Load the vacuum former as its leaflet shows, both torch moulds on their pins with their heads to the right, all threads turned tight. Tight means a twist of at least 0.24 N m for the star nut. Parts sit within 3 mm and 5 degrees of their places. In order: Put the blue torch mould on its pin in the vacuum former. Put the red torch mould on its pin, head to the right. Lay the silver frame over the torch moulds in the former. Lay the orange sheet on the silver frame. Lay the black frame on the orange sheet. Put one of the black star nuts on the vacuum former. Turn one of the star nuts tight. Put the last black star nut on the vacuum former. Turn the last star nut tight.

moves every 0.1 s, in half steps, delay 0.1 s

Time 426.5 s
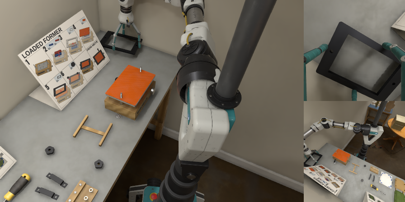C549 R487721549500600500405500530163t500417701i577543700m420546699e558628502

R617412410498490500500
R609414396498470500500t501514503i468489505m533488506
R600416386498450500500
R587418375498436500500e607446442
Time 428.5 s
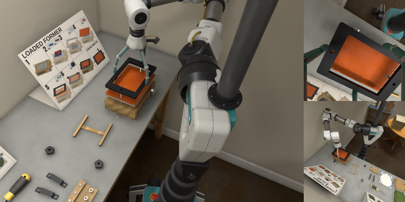C549 R501697461501600500458501409163t500418701i577545700m420547699e581612495

Rt502509502m535489506
Rt502509502i464491505
Rt502508502
Rt502508502
Rt502508501
R502494496t502508501i464492505m535490506
Rt502508501
Rt502507502
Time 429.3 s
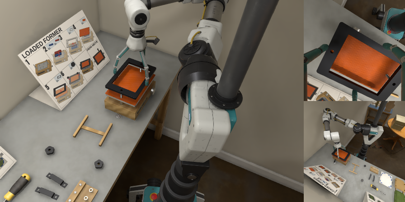C549 R501697461501600500458500409163t500418701i577545700m420548699e581612495

R500494496t502507502
Rt502507502
Rt503507501
Rt503507501i463491505
R502496496t503507501
R502500496t503507501
R502504496t503507501
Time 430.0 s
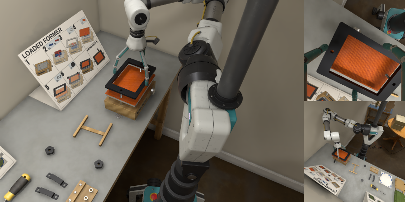C549 R500697461501600500458500409163t500418701i577545700m420547699e580612495

R502506496t503507501
R500508496t503507501
R500508496t503507502
R500508496t503507502
